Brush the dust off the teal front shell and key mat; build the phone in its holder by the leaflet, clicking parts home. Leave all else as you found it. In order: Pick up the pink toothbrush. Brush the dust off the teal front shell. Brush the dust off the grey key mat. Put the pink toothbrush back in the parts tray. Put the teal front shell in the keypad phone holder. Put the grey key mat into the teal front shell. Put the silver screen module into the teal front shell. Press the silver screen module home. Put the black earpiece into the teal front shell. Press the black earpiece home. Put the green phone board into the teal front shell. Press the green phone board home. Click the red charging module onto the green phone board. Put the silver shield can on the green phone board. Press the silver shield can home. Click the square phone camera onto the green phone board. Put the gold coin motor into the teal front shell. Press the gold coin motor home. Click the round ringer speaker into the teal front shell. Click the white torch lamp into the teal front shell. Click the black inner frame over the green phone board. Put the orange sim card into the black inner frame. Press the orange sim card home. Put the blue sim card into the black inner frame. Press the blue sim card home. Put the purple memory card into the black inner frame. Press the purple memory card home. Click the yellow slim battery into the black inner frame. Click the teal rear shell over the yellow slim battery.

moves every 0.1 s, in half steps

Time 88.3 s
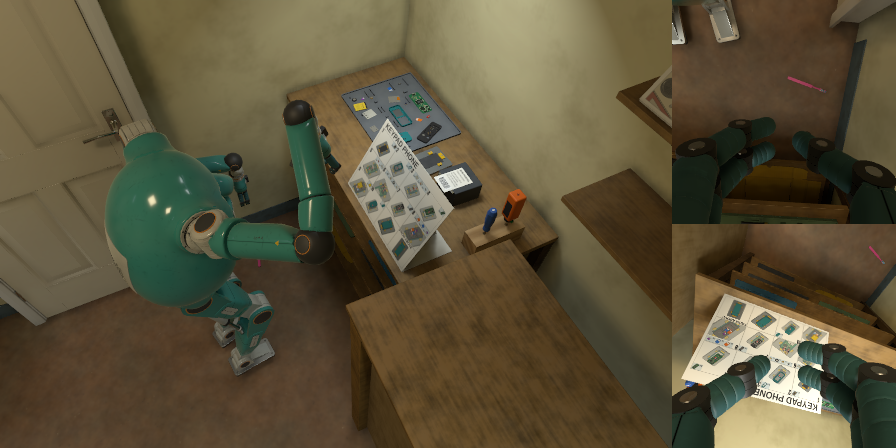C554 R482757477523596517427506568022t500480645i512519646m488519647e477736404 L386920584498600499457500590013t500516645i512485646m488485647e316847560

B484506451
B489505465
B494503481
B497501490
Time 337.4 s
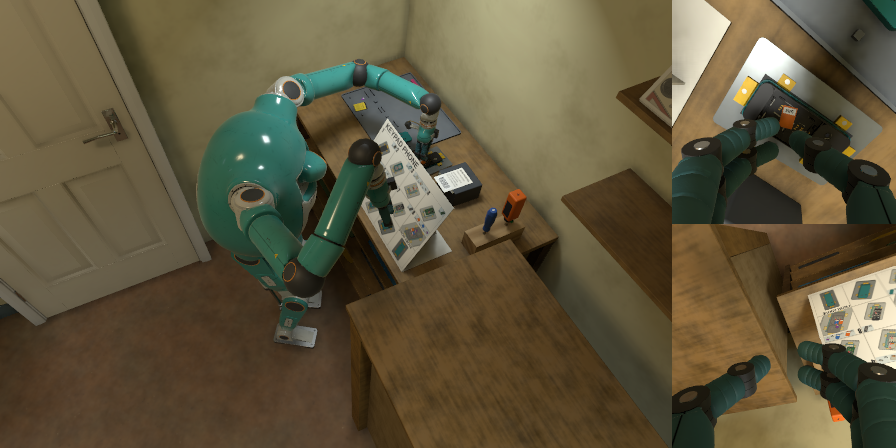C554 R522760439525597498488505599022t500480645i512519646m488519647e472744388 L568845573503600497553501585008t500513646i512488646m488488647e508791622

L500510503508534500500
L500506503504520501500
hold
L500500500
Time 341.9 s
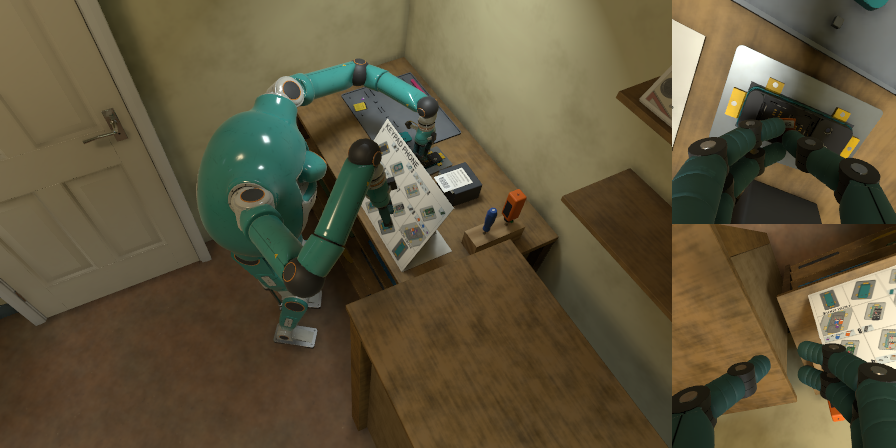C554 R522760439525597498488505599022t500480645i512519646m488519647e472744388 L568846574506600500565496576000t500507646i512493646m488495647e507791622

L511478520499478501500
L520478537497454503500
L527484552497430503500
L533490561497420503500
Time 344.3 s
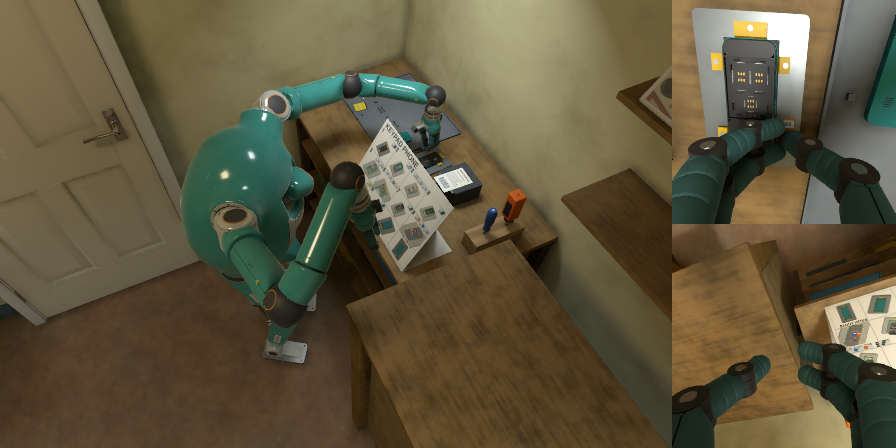C554 R511760421525597499488505599022t500480645i512519646m488519647e462744371 L571845584501600499454501589000t500507646i512493646m488495647e499789604

B488472501
B490477501
B493484501
B496491501
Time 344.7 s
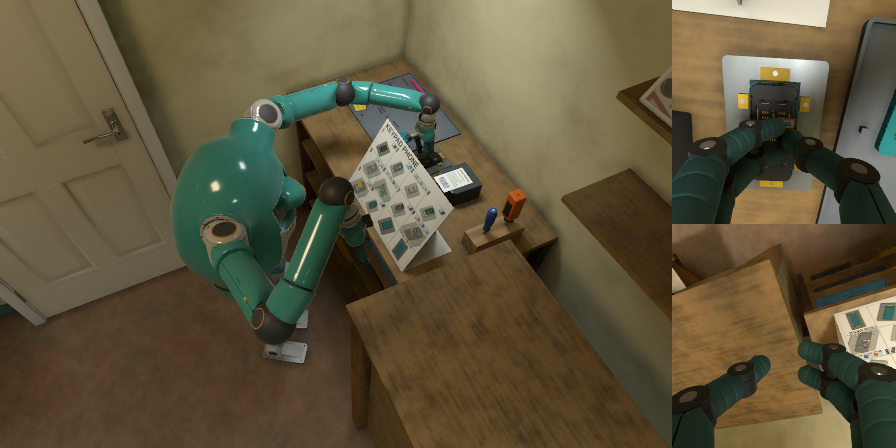C554 R506760412525597499488504599022t500480645i512519646m488519647e457744362 L566845575501600499454501589000t500507646i512493646m488495647e493789594

L501502504
hold
hold
hold
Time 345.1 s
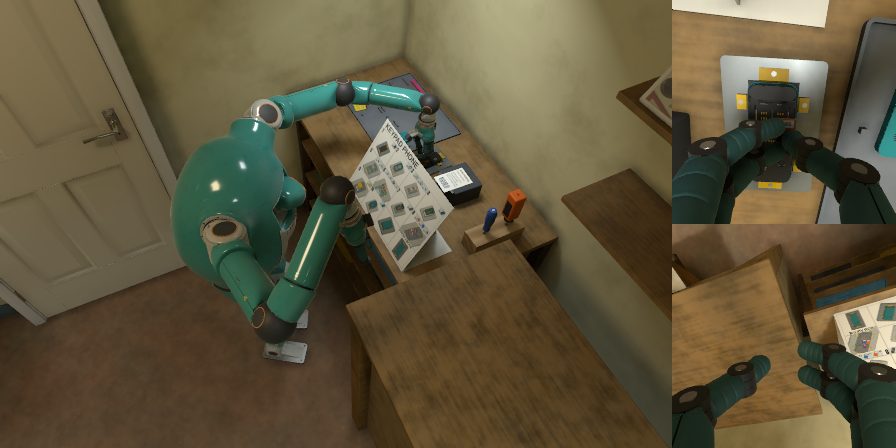C554 R507760413525597499487505599022t500480645i512519646m488519647e457744361 L566845576501600499453501589000t500507646i512493646m488495647e493789594

hold
hold
hold
L500506497
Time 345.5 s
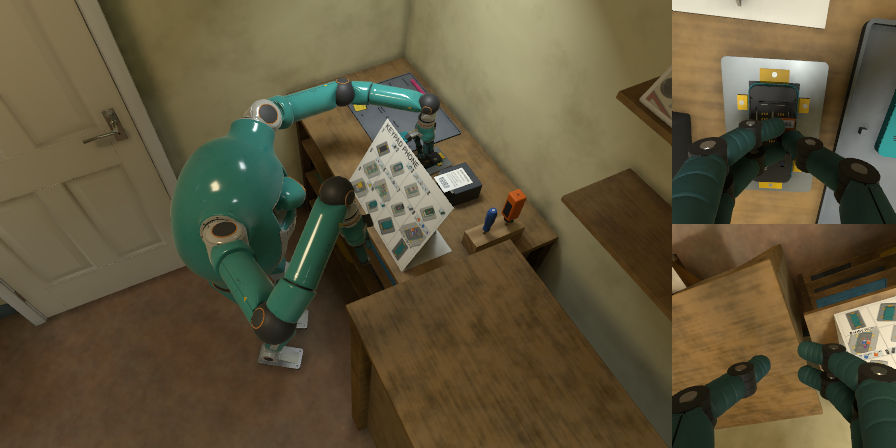C554 R507760412525597499487505599022t500480645i512519646m488519647e457744361 L566845575501600499453501588000t500507646i512493646m488495647e493789594

L500510494
L501512493
L501510493500498500500
hold
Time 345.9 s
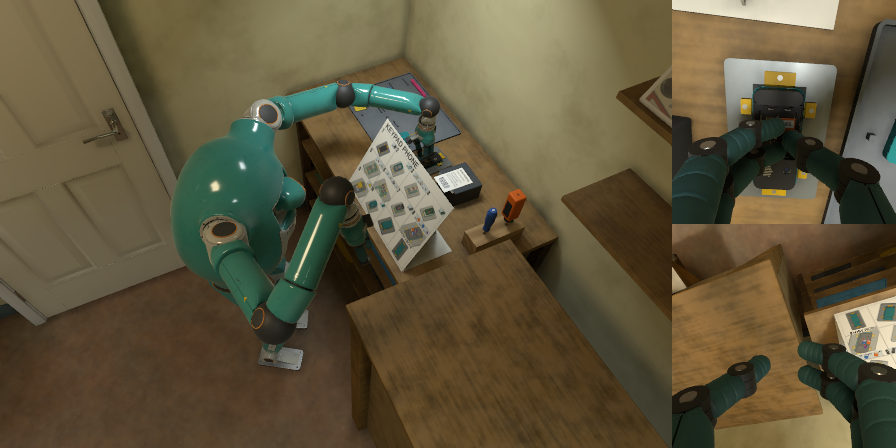C554 R507760412525597499487505599022t500480645i512519646m488519647e457744361 L566847574500600499453501588000t500507646i512493646m488495647e493790593

L500502500
hold
hold
L500506500
L499510501
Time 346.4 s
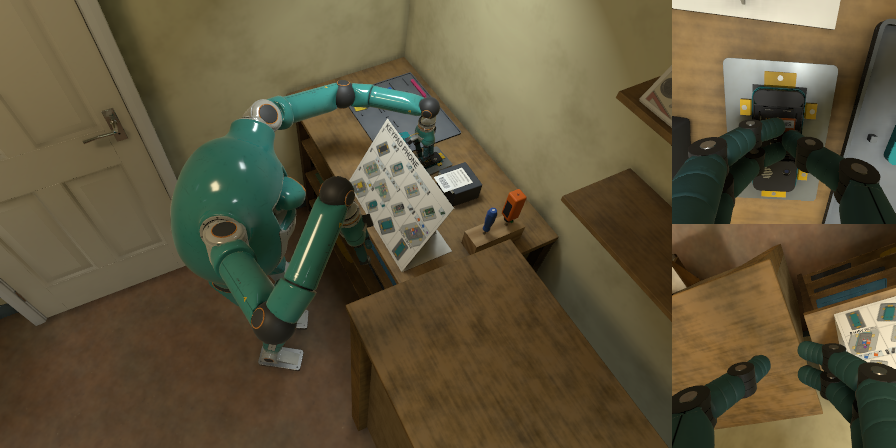C554 R506760412525597499487505599022t500480645i512519646m488519647e457744361 L566848574500600499453501588000t500507646i512493646m488495647e493790593

L499514501m500501499
L500516500499502499500
L500514500
L500510500t500498499
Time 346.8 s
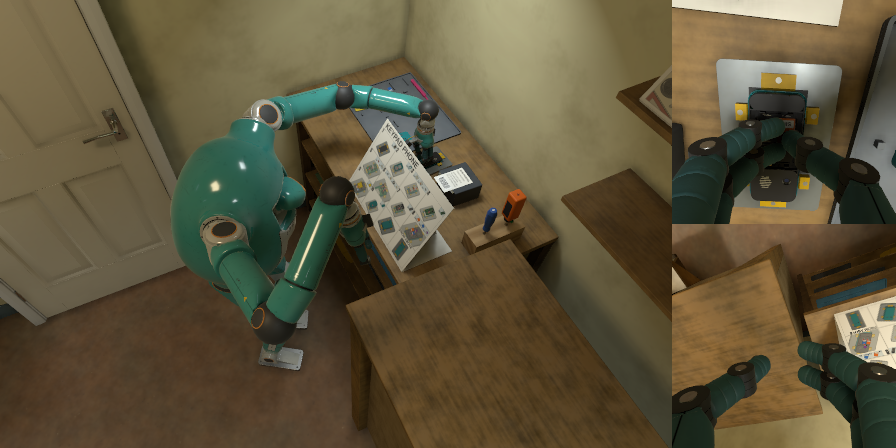C554 R507760412525597499487505599022t500480645i512519646m488519647e457744361 L566851574501600498454502589000t500507645i512492646m488494646e493792593

L500506500
L500504500
L500502500
hold
Lt500500499i500499500m500499500
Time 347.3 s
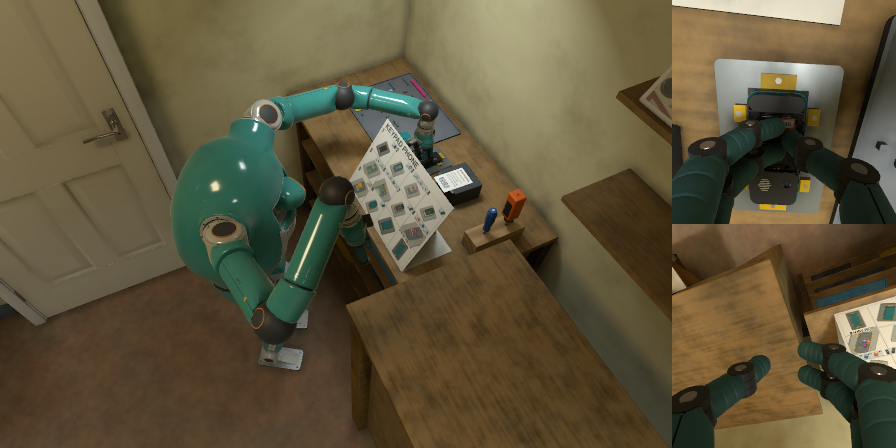C554 R507760412525597499487505599022t500480645i512519646m488519647e457744361 L566852574501600498453502588000t500507645i512492646m488494646e493792593

Lt500504500i500497500m500496500
Lt500506500i500496500m500494500
Lt500506501
hold
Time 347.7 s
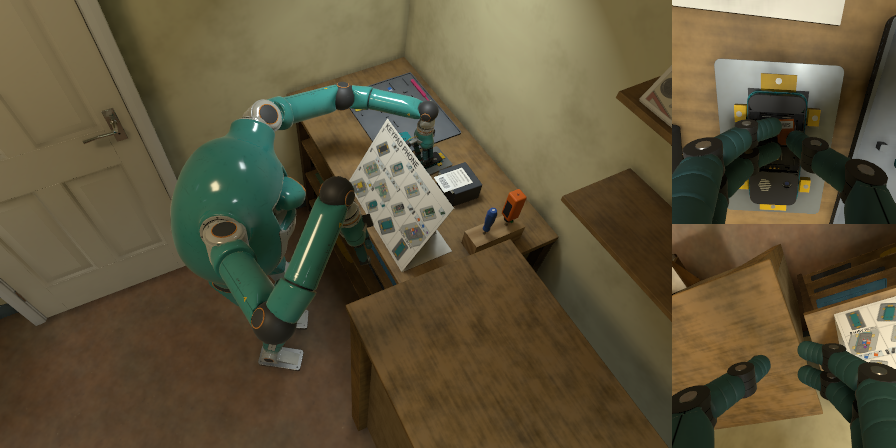C554 R506760412525597499487505599022t500480645i512519646m488519647e457744361 L566852574501600498453502588005t500512645i512489646m488490646e493792593

hold
L501490501t500501500
L504480504
L517478511
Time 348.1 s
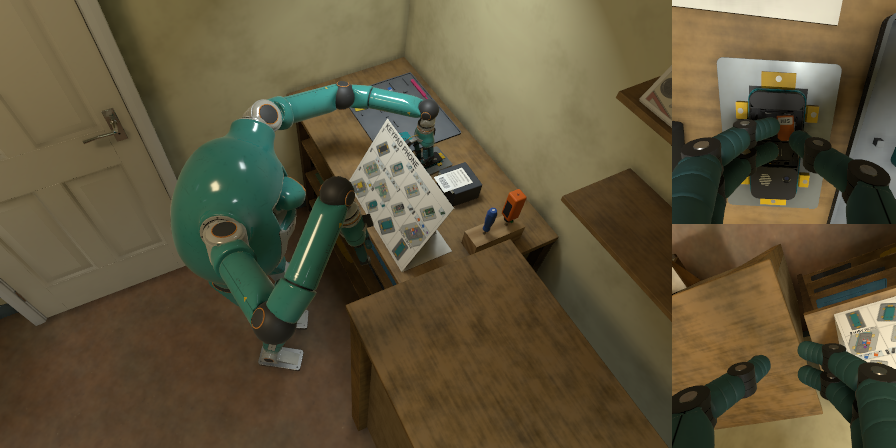C554 R507760412525597499487505599022t500480645i512519646m488519647e457744361 L566850574501600498453502589008t500513646i512488646m488488646e493791593

L528484517
L527490513
L520494509
L508498506
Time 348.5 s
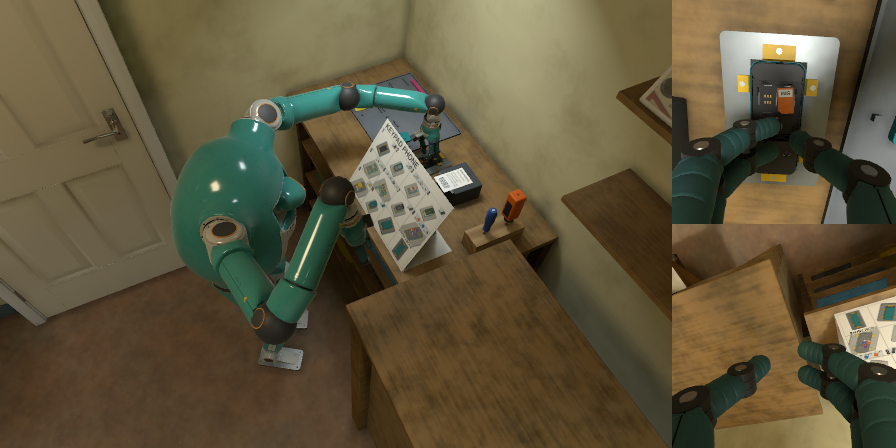C554 R507760412525597499487505599022t500480645i512519646m488519647e457744361 L572847577501600498453502588008t500513645i512488646m488488646e497789588

hold
hold
L496502496494500497500
L490502490489500494500
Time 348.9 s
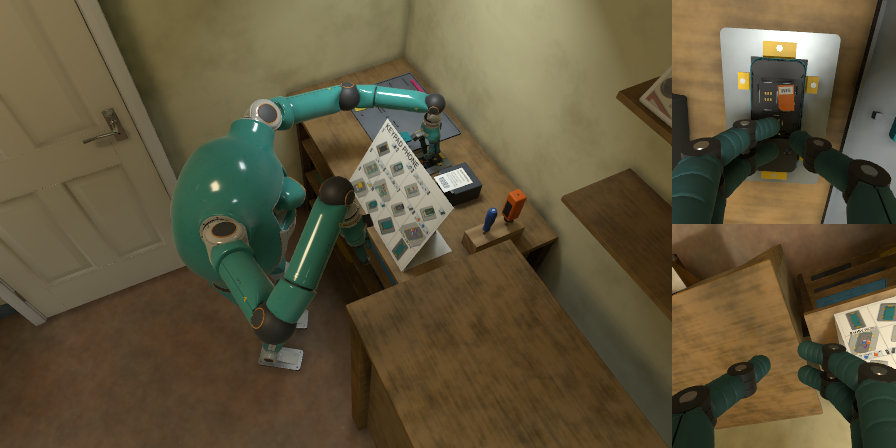C554 R507760412525597499487505599022t500480645i512519646m488519647e457744361 L571848577502600497454504588008t500513645i512488646m488488646e496789589

L486502486483500491500
L482502481479500487500
L480508480477500488500
L483512483483500491500
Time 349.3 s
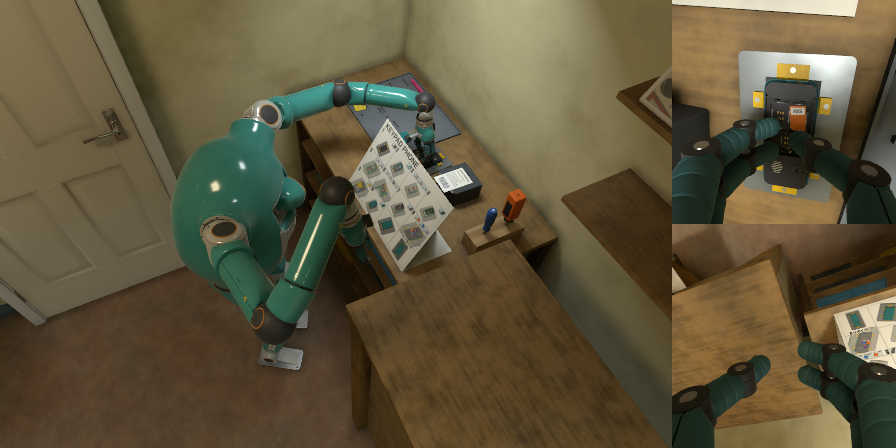C554 R506760412525597499487505599022t500480645i512519646m488519647e457744361 L568848573510598483455520587008t500513645i512488646m488488646e489792597

L490512490490500496500
L496510496
L499508499
L500508500
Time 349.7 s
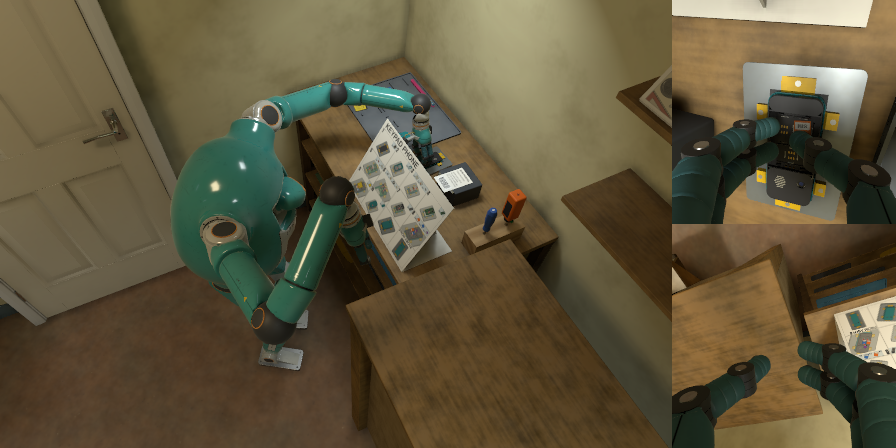C554 R507760412525597499487505599022t500480645i512519646m488519647e457744361 L567851572512597479455524586008t500513645i512488646m488488646e486794599

L500506500
L500504500
L500504500500502500500
L500504500500506500500
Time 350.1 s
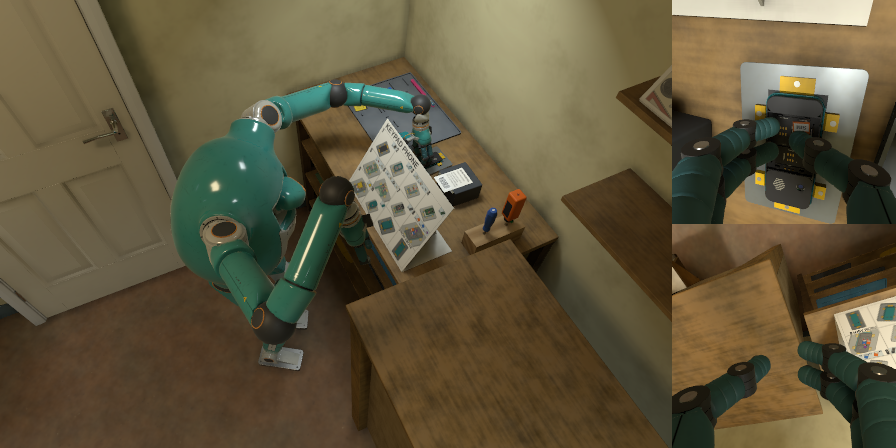C554 R506760412525597499487505599022t500480645i512519646m488519647e457744361 L567851572512597479456524586007t500513645i512488646m488488646e487795599

L499502499500510500500
L499502499500512500500
L499502499500510500500
L500502500500508500500
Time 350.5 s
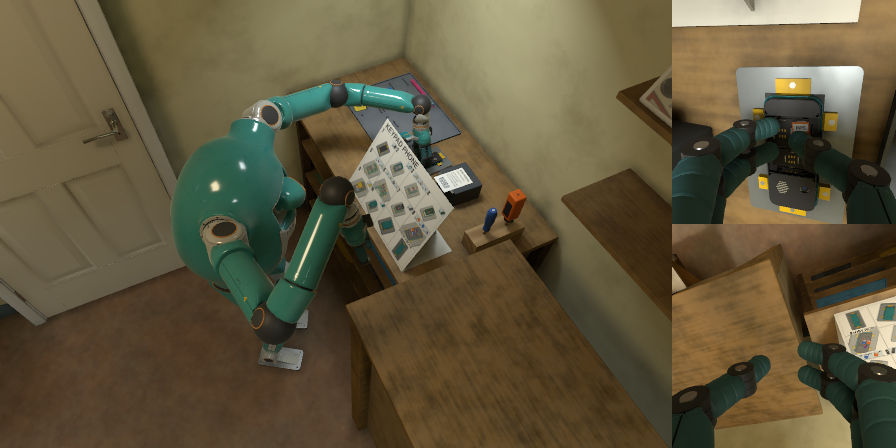C554 R507760412525597499487505599022t500480645i512519646m488519647e457744361 L566852572510597478462524589007t500513645i512488646m488488646e487795599

hold
L501500499
L501494499t500502501
L503488500501500501500
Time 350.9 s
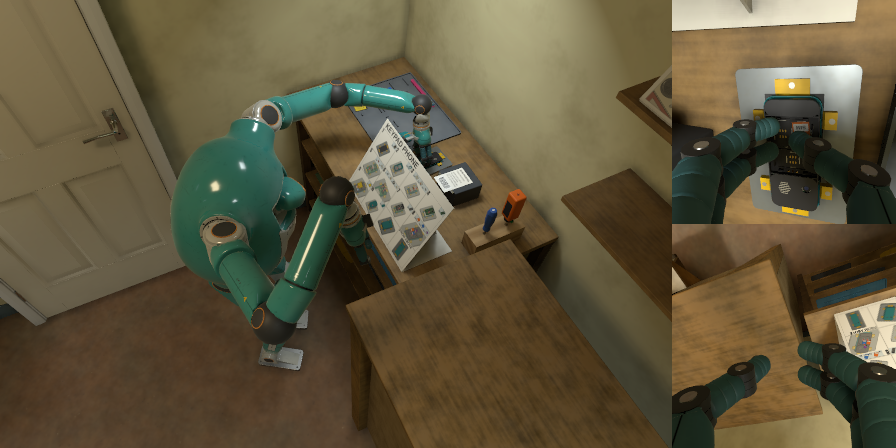C554 R507760412525597499487505599022t500480645i512519646m488519647e457744361 L566851571509597478464524590008t500513645i512488646m488488646e487794598

L510480507513500504500t500501500
L518478516524500510500
L528484520530500513500t500499499
L531494523530500510500t500499500
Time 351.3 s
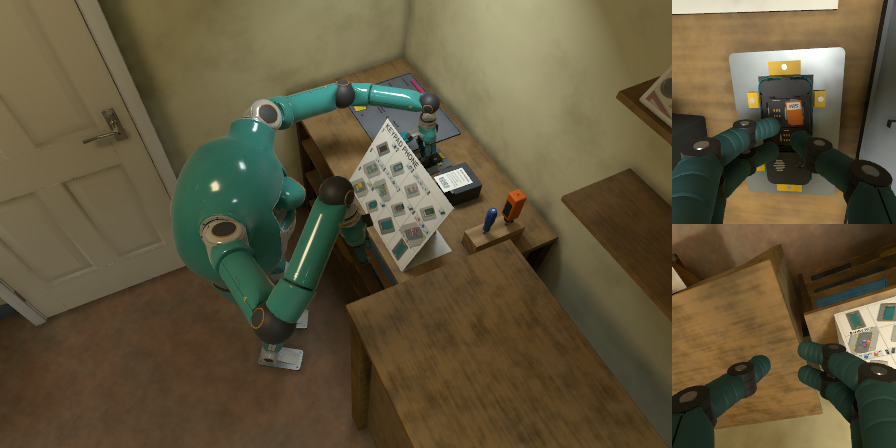C554 R506760412525597499487505599022t500480645i512519646m488519647e457744361 L570848575503600492463508592008t500514645i512488646m488488646e494790591

L518498516520500506500
hold
L500500503
hold
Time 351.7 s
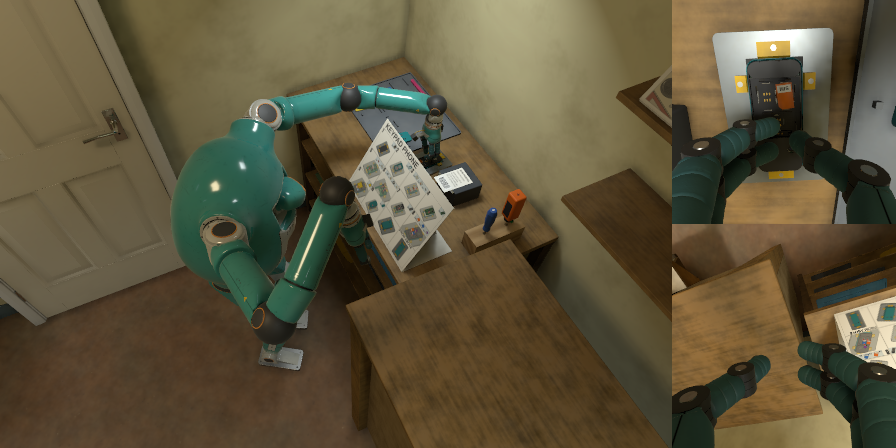C554 R506760412525597499487505599022t500480645i512519646m488519647e457744361 L572847577500600501463500593008t500513645i512488646m488488646e498788587

hold
hold
hold
L487486513t500503500i500497500m500497500
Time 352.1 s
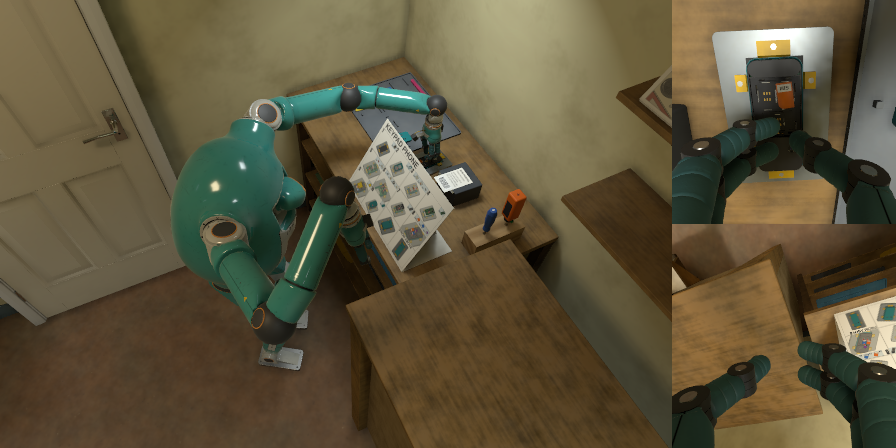C554 R507760412525597499487505599022t500480645i512519646m488519647e457744361 L572847577501600501463500593008t500513646i512488646m488488646e498788587

L473474529500506500500
L453476552499530501500
L434486570499558501500
L427492577499572501500
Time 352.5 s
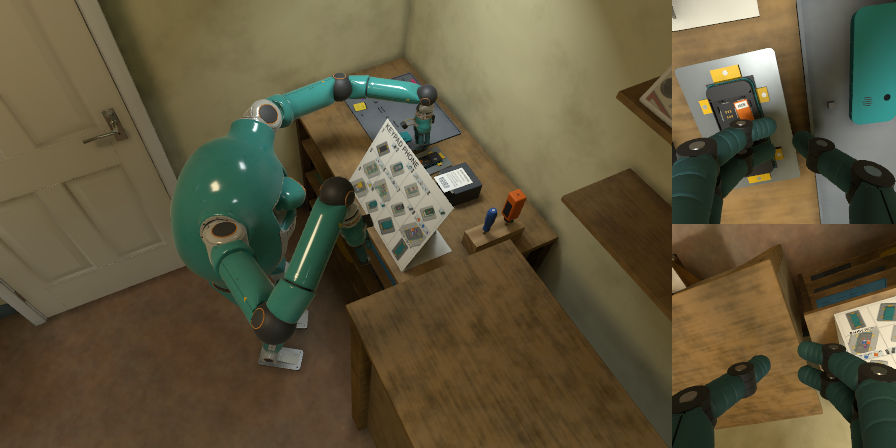C554 R507760412525597499487505599022t500480645i512519646m488519647e457744361 L563843587501600501485499599013t500516646i512486646m488485646e488786600

L427496577497576503500
L427498577499578504500
L429498579499578501500
L427498580499578501500
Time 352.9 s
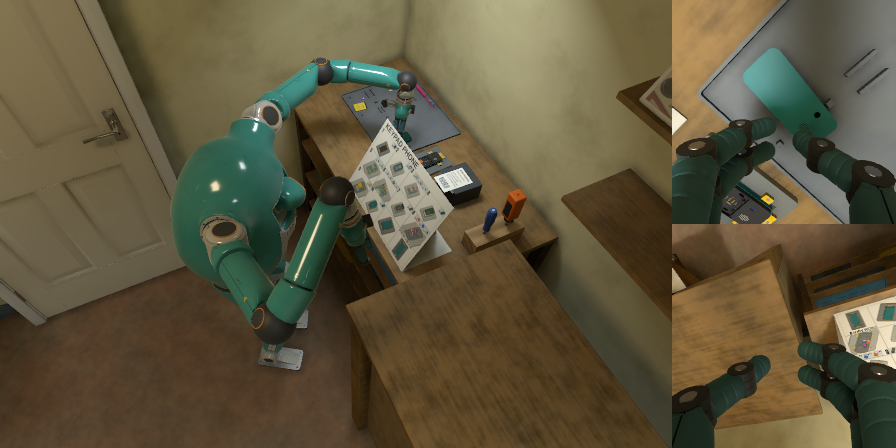C554 R507760412525597499487505599022t500480645i512519646m488519647e457744361 L547842604500600500542500591013t500516646i512485646m488485646e472780614

L426498579499580501500
L427498577499580501500
L429496579499578501500
L427496580499578501500
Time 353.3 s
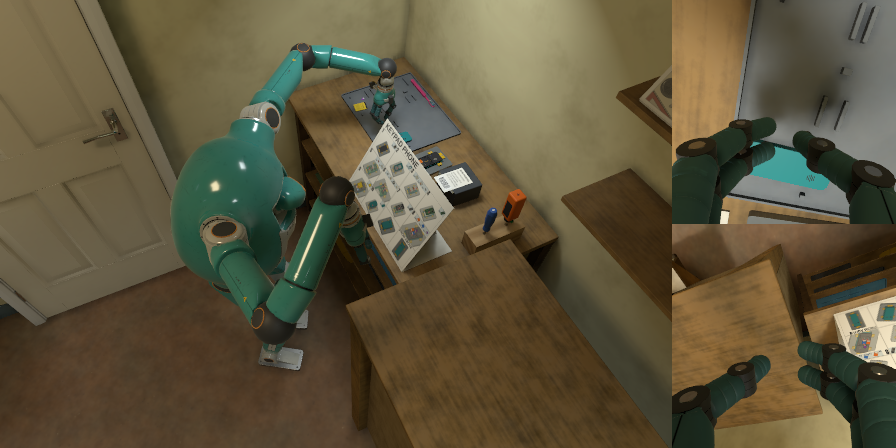C554 R507760412525597499487505599022t500480645i512519646m488519647e457744361 L531842622500600500586500551013t500516646i512485646m488485646e457771622

L426496579499578501500
L426496579499580501500
L426496579499580501500
L426496579500578500500
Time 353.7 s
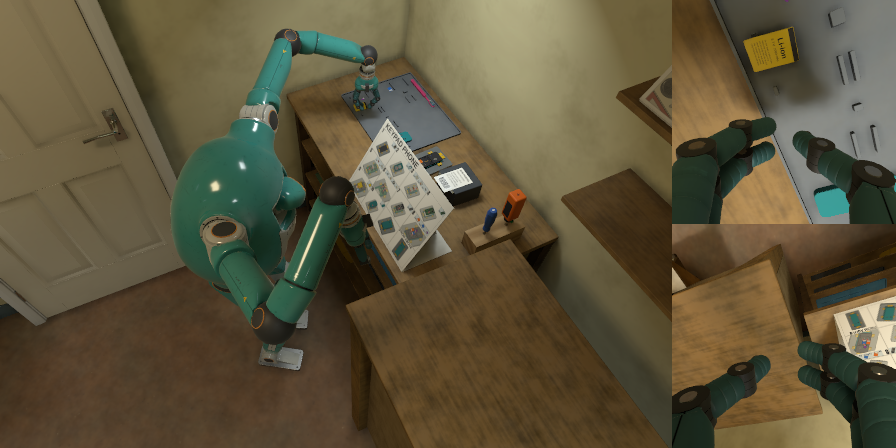C554 R506760412525597499487505599022t500480645i512519646m488519647e457744361 L515841639500600500600500494013t500516646i512485646m488485646e446757623

L426496579500578500500
L427498577499580501500
L430500577499576501500
L436504569500552500500
